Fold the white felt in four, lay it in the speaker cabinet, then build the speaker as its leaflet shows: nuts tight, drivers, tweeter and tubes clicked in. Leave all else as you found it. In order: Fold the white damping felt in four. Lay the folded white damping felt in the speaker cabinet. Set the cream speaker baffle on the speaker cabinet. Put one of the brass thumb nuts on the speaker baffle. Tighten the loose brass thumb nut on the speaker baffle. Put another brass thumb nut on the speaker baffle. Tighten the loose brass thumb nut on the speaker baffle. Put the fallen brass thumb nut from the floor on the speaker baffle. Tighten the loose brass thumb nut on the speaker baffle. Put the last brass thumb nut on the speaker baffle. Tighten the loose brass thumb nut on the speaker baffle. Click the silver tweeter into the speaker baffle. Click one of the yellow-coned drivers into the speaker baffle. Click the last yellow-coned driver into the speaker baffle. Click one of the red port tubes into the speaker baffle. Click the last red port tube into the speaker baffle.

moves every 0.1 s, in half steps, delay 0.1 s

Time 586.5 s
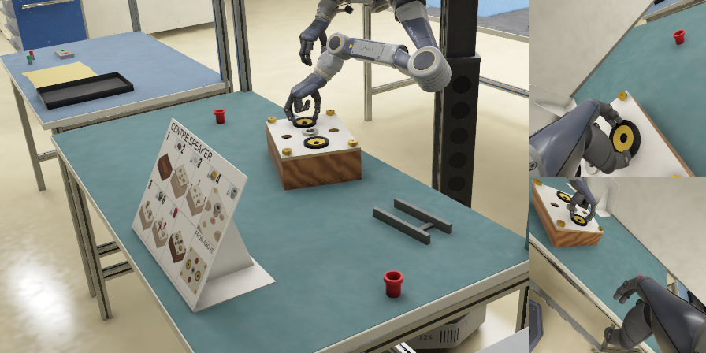C525 R532656811500600500420500440050t514514624i523579625m506580625r490540566l478539559e598622887 L515671712499600500600501510049t514485624i523421625m506420625r490460566l478461560e594625655

L501512497t502518501i502482500m500484501
L501502497t503521500i500488500m501482500e500492494
L506496498t503522499i499499500m500493499
L504488499t500503499i499503500m500501499
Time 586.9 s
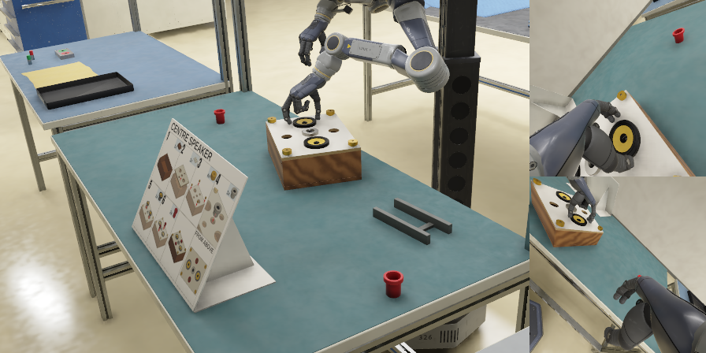C525 R531656811501600500420500440050t514514624i523579625m506580625r490540566l478539559e598622887 L515671712501600500600499510079t516499625i525405625m506406626r490460566l478461560e593624655

Lt499495500i499503500m500504500
Lt498493500m500504500
Lt499496500
L500506500i500501500
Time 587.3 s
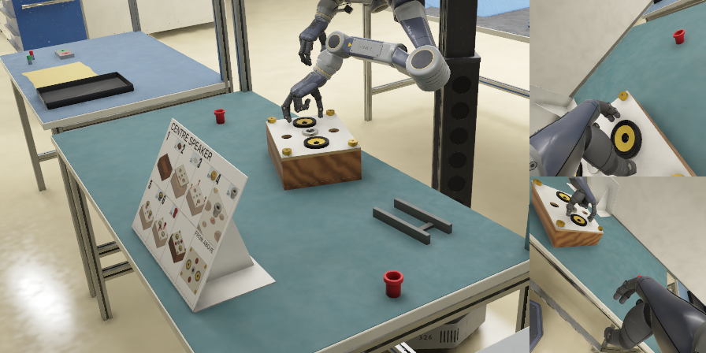C525 R531656811500600500420500440050t514514624i523579625m506580625r490540566l478539559e598622888 L515670711500600500600500510078t516500624i524407625m506407625r490460566l478461560e593623654

L502512499t500499500
L504516500
L503514501
L502508499
